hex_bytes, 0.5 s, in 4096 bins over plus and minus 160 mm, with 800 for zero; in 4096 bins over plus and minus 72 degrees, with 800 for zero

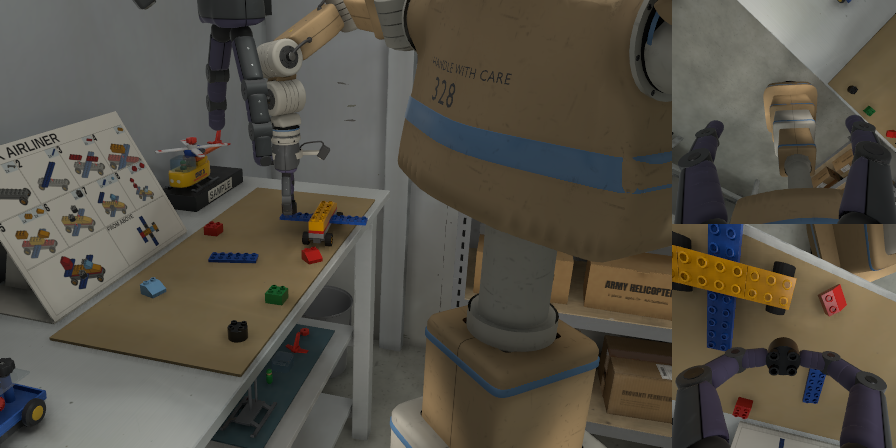R -96 441 1199, 2 100 0, 2 0 -100, 26, tips 0 -22 129, 0 20 129. L -92 130 571, 0 100 0, -42 0 91, 126, tips 0 75 146, 0 -74 147. Base. Camera 1326, 0 36 93, 100 0 0

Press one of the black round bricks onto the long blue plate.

97A4998797FA804927E938008008008008008008047FE803800800800000800800800800800800800800800
